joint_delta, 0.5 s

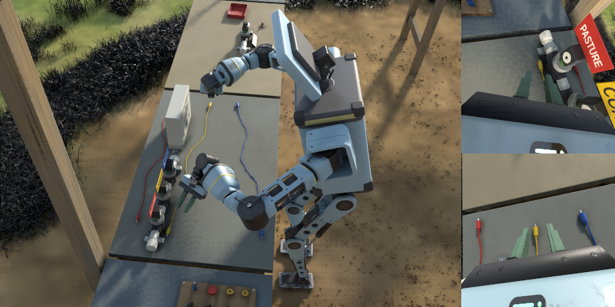R joints 89 45 -83 86 -132 106 127, 536 -411 102, 3 -60 -80, -100 -4 -1, 34. L joints 85 44 -81 101 -148 99 117, 561 330 114, 42 53 -74, 86 -50 13, 27. Torso joints 472. Base. Camera 287 1362 1540, 6 -69 -73, -99 -10 1

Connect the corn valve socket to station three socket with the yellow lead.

R468434471350495432531500 L489454446337487393524500
